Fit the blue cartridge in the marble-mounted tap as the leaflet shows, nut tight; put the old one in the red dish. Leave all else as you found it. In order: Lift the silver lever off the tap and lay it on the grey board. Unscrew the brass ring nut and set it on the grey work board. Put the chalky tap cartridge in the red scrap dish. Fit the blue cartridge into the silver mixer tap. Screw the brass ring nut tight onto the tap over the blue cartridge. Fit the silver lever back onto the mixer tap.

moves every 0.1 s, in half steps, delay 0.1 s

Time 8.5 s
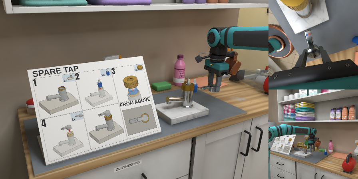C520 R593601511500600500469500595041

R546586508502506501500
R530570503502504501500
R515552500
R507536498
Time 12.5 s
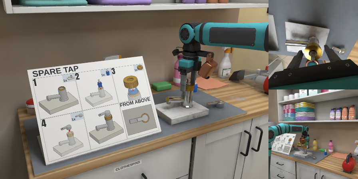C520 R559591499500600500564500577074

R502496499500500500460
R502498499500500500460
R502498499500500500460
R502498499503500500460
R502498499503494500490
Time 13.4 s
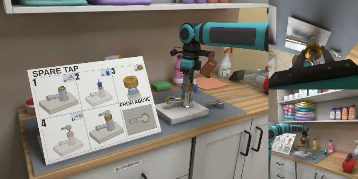C520 R559590499500600500535500594052

R502494499502364499500
R502494500502360500500
R502494500502360500500
R502494499502360500500
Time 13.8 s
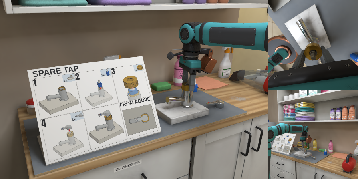C520 R559590499500600500456500590052

R503494499502360501500
R503494500502360501500
R503494500501360502500
R502494499501360502500
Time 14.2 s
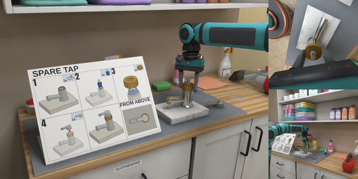C520 R559590499500600500404500528052

R502494499501360502500
R502494500500360502500
R502494500500360502500
R502494501499360502500
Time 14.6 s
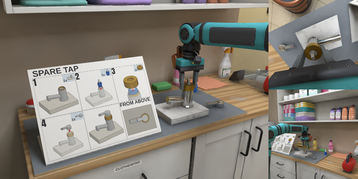C520 R559590499500600500415500448052

R502494501500360500500
R501494499500360500500
R502494499500360500500
R502494499500360500500
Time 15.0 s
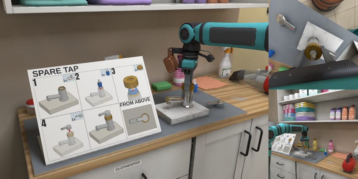C520 R559590499500600500481500402052

R502494500500360500500
R502494500500360500500
R502494498500368500500
R501494498500384500500
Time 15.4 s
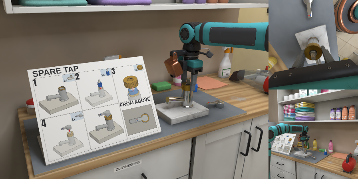C520 R559590499500600500559500419052

R501494498500422500500
hold
hold
hold
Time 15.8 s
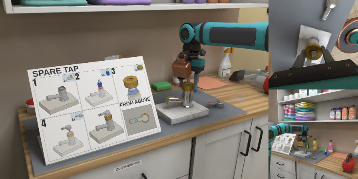C520 R559590499500600500583500444052

hold
R502494499500500500511
hold
hold
hold
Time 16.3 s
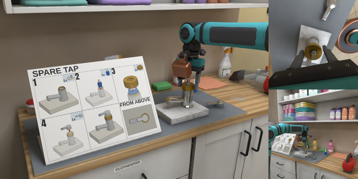C520 R559590499500600500583500444063

R502498499500522500500
R502498499500558500500
R502498499500598500500
R502498499500622500500
